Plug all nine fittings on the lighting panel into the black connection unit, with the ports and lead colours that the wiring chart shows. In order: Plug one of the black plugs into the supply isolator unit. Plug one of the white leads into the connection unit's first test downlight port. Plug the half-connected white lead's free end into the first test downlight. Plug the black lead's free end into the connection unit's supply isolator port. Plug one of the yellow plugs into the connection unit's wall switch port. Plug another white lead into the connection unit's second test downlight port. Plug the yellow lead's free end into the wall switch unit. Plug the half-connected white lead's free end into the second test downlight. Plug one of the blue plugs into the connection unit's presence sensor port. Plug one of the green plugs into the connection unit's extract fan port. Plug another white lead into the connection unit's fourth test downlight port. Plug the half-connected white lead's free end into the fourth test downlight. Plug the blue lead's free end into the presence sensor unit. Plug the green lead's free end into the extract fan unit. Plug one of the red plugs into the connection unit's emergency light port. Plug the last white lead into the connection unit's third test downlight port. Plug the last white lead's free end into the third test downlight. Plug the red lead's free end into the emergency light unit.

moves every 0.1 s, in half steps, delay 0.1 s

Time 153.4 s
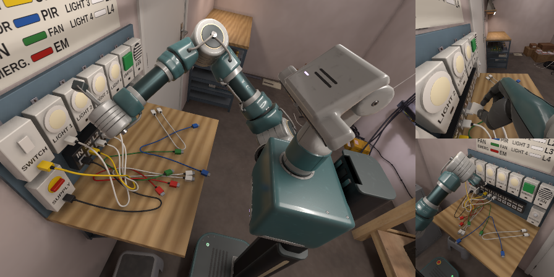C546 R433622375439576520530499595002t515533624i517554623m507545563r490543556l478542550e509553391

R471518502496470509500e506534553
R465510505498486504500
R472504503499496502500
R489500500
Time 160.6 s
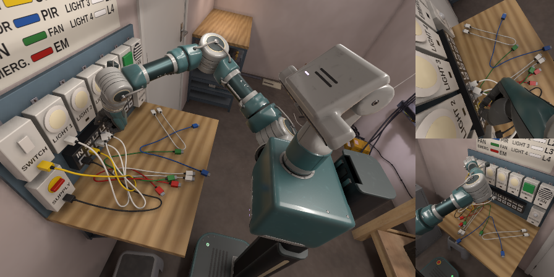C546 R425627375424565499558569544001t515534624i517556627m507543573r490540564l479539558e511567408

R504510511531486479500i499511498
R504510511533486479500i499504499
R504510511534488482500
R505510509535490485500
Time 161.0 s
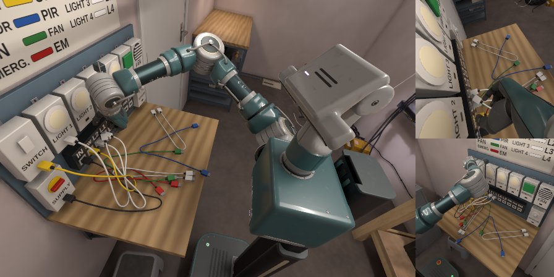C546 R426630378434575507561547563020t515522624i515572626m507543574r490540566l479539559e506566401

R507510509534490487500
R508512508533492488500t500501501
R507512509534492491500
R507514509535494494500
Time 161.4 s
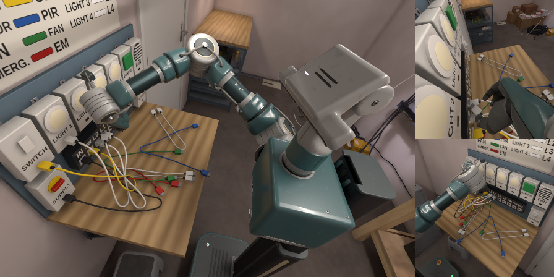C546 R427632381441578521560525576021t515522624i515571626m507543574r490540566l479539559e503566395

R507514509534494497500
R508514508533496499500
R508512508532496501500
R506516507532498503500e480508465
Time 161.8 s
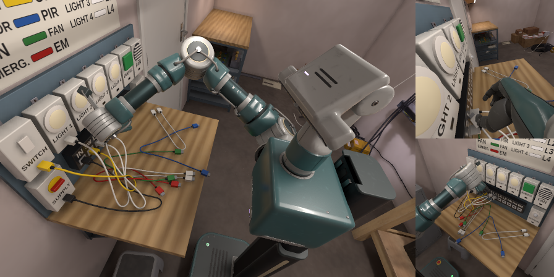C546 R428635384441572537557504582020t515523625i515571626m507543574r490540566l479539559e499566389

R499524502527498503500e476520465
R491534496521500502500e473542477
R480542487512500503500e471566492
R475544483e474568495
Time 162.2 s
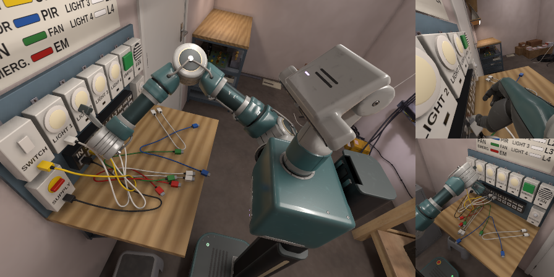C546 R427640384440564548556491582020t515523625i515571626m507543574r490540566l479539559e494574384

R479536484e478554490
R487524485
R496512489
hold
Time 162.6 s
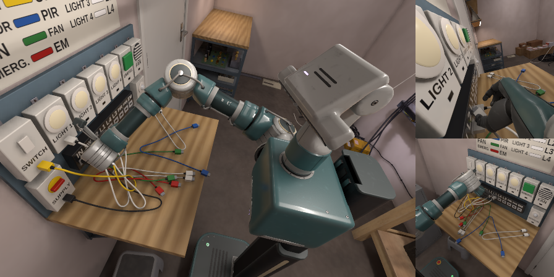C546 R423647382439563549556490582020t515523625i515571626m507543574r490540566l479539559e491581383

hold
hold
R497504497t500498500i500502500
R492512494500502500500
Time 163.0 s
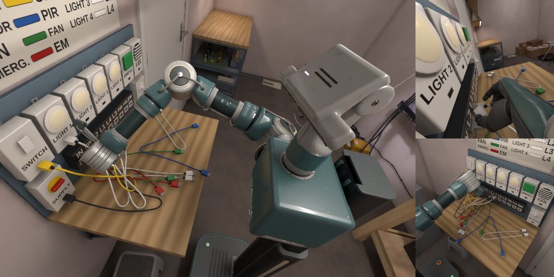C546 R423647382439563548556491582020t515523625i515571626m507543574r490540566l479539559e491581382

R492518494
R493520497
R496518500
R500516500
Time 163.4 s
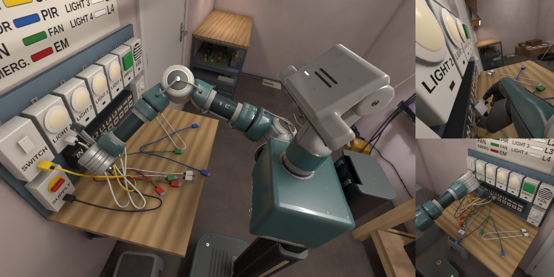C546 R421651381440563549557491582023t515521625i515573626m507543574r490540566l479539559e490585381

hold
R501502498
hold
hold
Rt500505500i500495500
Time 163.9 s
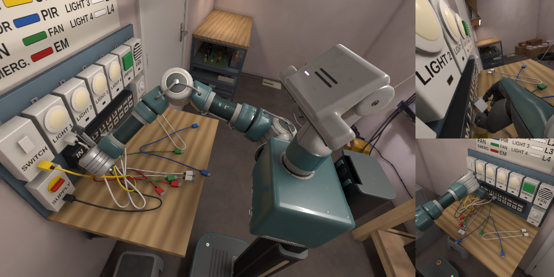C546 R421653382440563549556491582023t514521625i515573626m507543574r490540566l479539559e489586381

Rt500507500i500492500
hold
Rt500506499i500492499
Rt500502499i500495499
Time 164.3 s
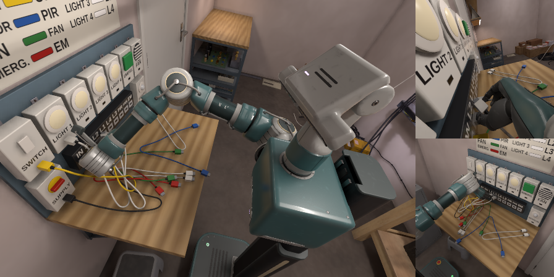C546 R421653382440563549556491582014t515527625i515567626m507543574r490540566l479539559e489586381

Rt501510497i502487496m500500499r500500499l500500499
Rt502519494i503480493m500500497r500500497l500500497
Rt502525492i504475491
Ri504477492m500500497r500500497
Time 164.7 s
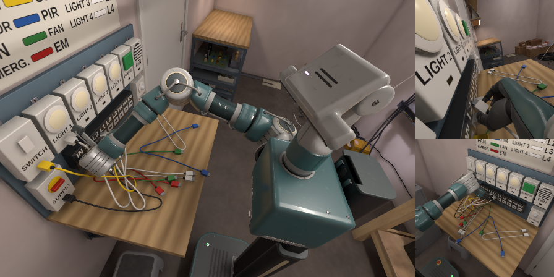C546 R421653382440563549556491582009t515529624i515563625m507543572r490540563l479539557e489586381

Rm500500497r500500497l501501497
Rt503522492i504477491m500500497
Rm500500497r500500497
Rm500500497r500500497l500500498
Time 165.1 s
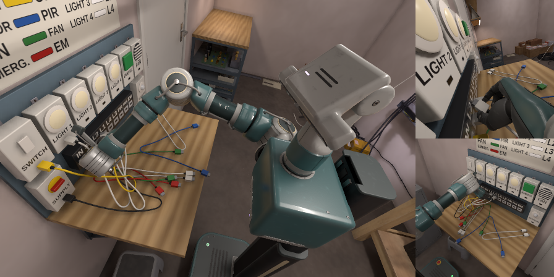C546 R421653382440563549557491582008t515530624i515564625m507543568r490540560l479540554e489586381

R503498497
R508496497t503521493m500500497r500501498l500501498
R514488497
R520478498
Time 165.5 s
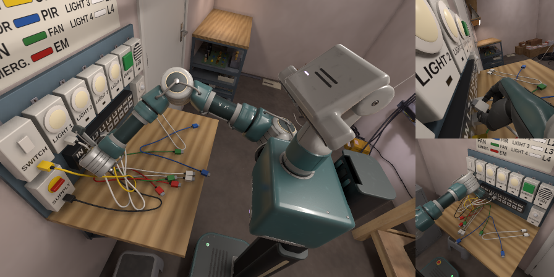C546 R422652381440563549556491582009t515530624i515564625m507543565r490541558l479541552e490585381

R528466497498496499500m500501498r499501499l500501499
R530458496495490496500
R522452494492480492500
R513454490491474490500m499501500r500501499
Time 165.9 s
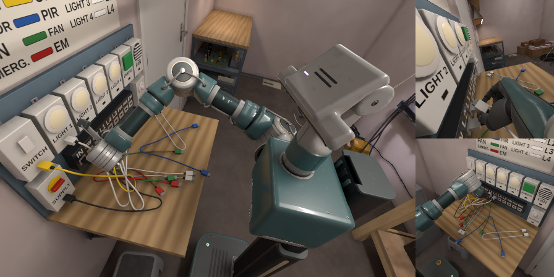C546 R426646381438565544552492585009t515530624i515563625m507544563r490542557l478541551e492579385

R509454489490470489500
R507454488489468486500
R509450489489468486500
R507450488490470487500
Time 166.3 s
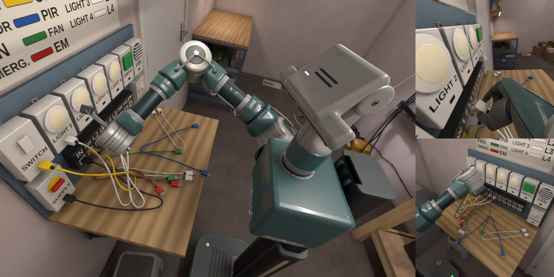C546 R428636378437574522529496596010t515530624i515563625m506545563r490542556l478542551e502568396

R500452489492472488500
R493454491492476488500
R488462493495486491500
R485472494499494497500
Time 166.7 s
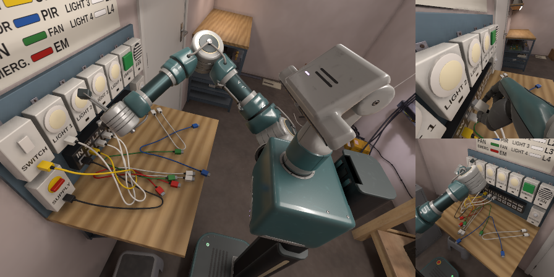C546 R427627376441580508513500599010t515530624i515563625m506545563r490542556l478542551e508563400

R490484493500498500500
hold
hold
R503500499
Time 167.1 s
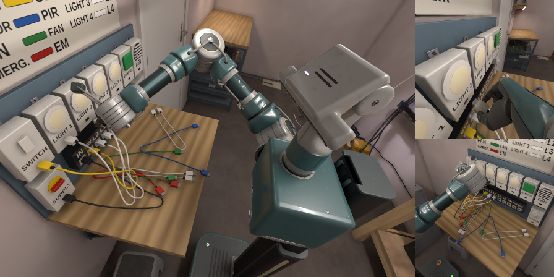C546 R425625376441580508512500599010t515530624i515563625m506545563r490542556l478542551e508563400

hold
hold
hold
hold
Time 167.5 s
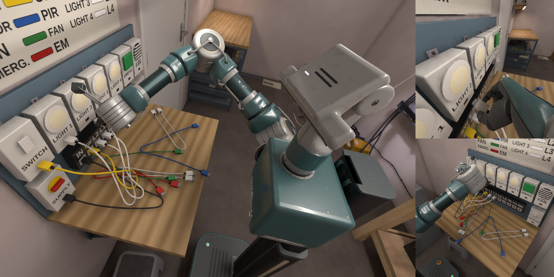C546 R425625376441580508513500599010t515530624i515563625m506545563r490542556l478542551e508563400

hold
hold
hold
hold
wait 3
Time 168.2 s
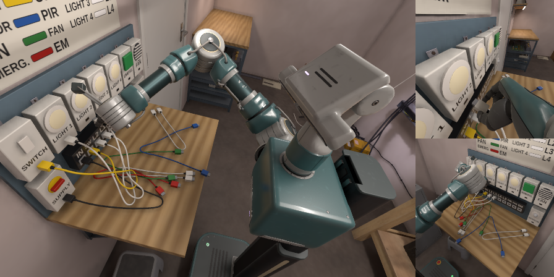C546 R425625376441580508513500599009t515530624i515563625m506545563r490542556l478542551e507563400

hold
hold
hold
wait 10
Rt504522492r500501499
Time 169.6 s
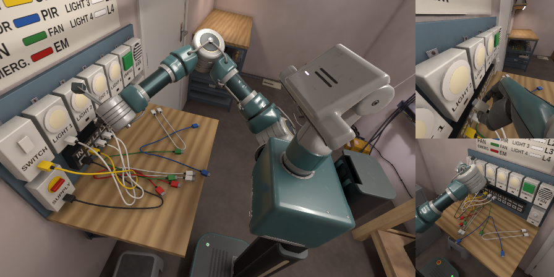C546 R425625376441580508513500599009t515530624i515563625m506545563r490542556l478542551e507563400

hold
hold
hold
R501498498501496498500
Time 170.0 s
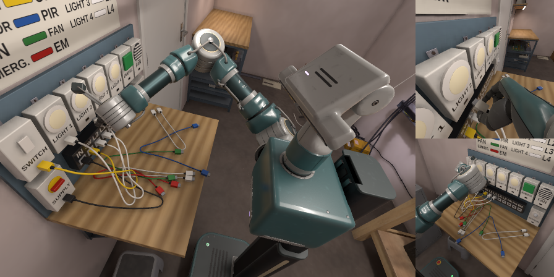C546 R425625376441580508513500599009t515530624i515563625m506545563r490543556l478542551e507563400

R498498499500494496500
R495498502499490493500
R493500501500490491500
R491500500500488489500
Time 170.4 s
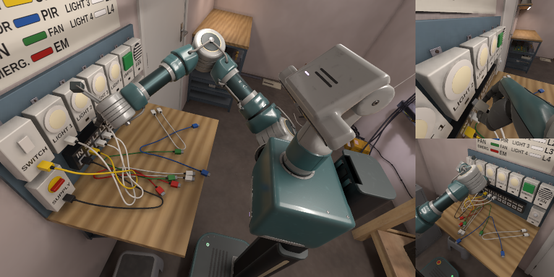C546 R424625376444583504507500600009t515530624i515563625m506545563r490543556l478542551e508563401

R492500499502488490500
R493500501501488492500
R493500501501488492500
R493500501501490492500
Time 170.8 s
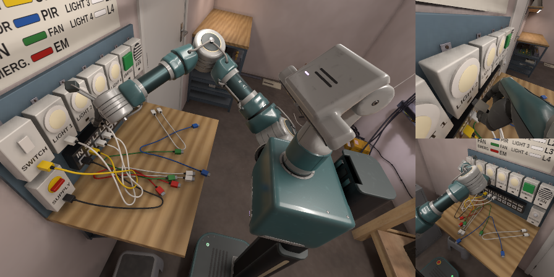C546 R422626377450586500498499600009t516530624i515563625m506545563r490543556l478542551e508564402

R496498500501492494500
R499498497
hold
hold
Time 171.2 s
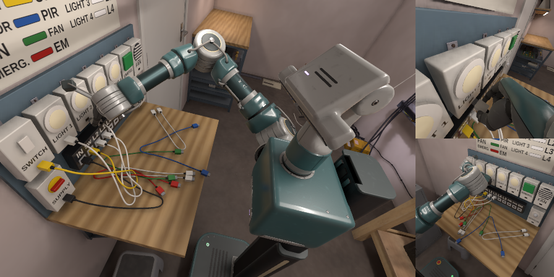C546 R422626377452588498494499600009t516530624i515563625m506545563r490543556l478542551e509564402

hold
hold
hold
hold
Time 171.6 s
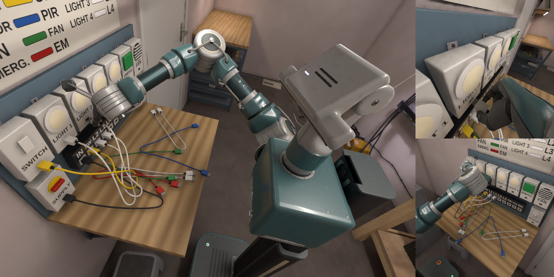C546 R422626377452588498494499600009t516530624i515563625m506545563r490543556l478542551e509564402

hold
hold
hold
hold
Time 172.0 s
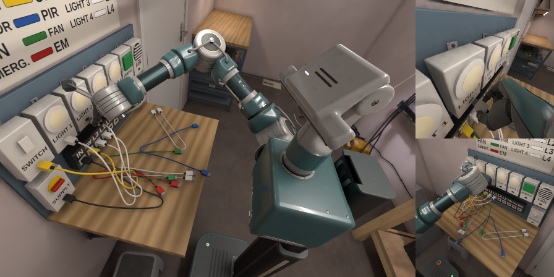C546 R422626377452588498494499600009t516530624i515563625m506545563r490543556l478542551e509564402

hold
hold
R499500497503496499500
R494500498505492498500
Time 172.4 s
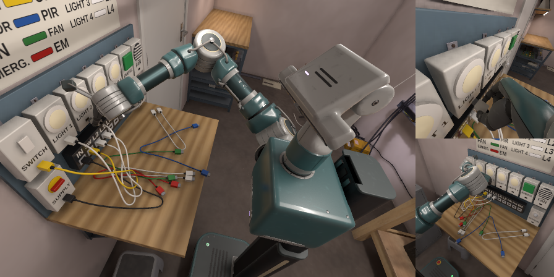C546 R421626377452588498494498600009t516530624i515563625m506545563r490543556l478542551e509564402

R492498499505494498500t501521492
R492498499
R492498499
R492498499
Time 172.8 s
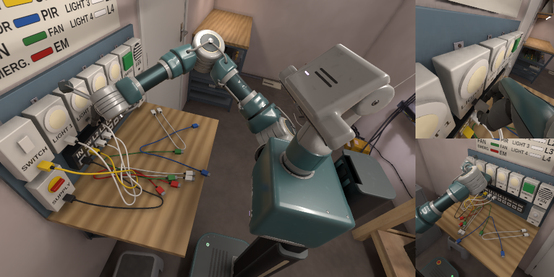C546 R419626377453588499491496600009t514530623i515563625m506545563r490543556l478542551e508564401

R494498499
hold
Rt505521493
hold
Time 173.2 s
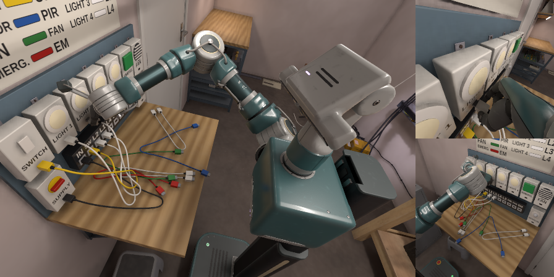C546 R419626378453588499491496600009t513530623i515563625m506545563r490543556l478542551e507564401

R498498495
hold
R497498492
hold
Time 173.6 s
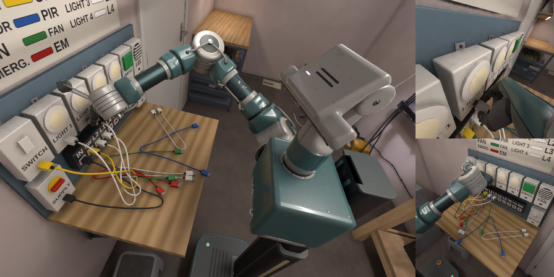C546 R419626378453589499491496600009t513530623i515563625m506545563r490543556l478542551e507564401

R496496494
R497496497
R498498499t506521493
hold
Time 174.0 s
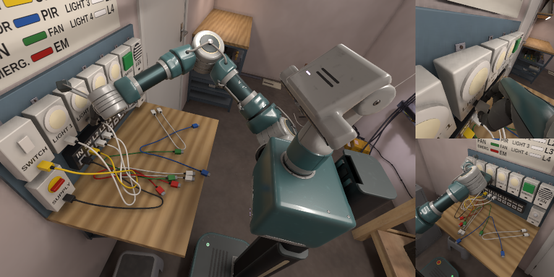C546 R419626378454589499491496600009t513530623i515563625m506545563r490543556l478542551e507564401

R498500499
hold
R497502497
R496500494
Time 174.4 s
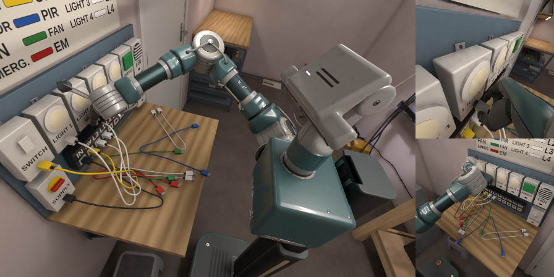C546 R419626378453589499491496600009t513530623i515563625m506545563r490543556l478542551e507564401

R497500492t507522493i504478492
R499498493
hold
hold
R500498496500500509500t506525491i504474489
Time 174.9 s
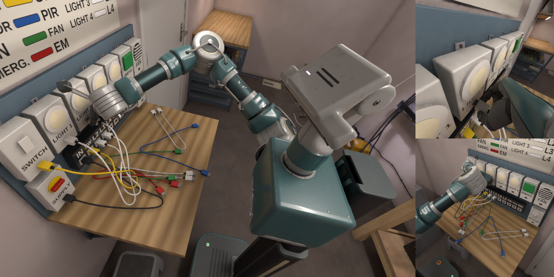C546 R419626378454589499491496600009t514531623i516563625m506545563r490543556l478542551e507565401

R500498496504500517500t507532486i506467484e506494502
R501498494505500519500t508533485i506466482
R500496491505500519500t508534485i505464482
R500498496505502519500i507465483
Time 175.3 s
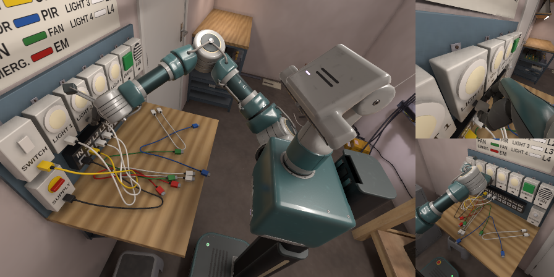C546 R419626378445584502492493599008t514531623i515563625m506545563r490543556l478542551e508564401

R497498497502502520500
R492496492t508534484
R487496490501500507500
R481496488
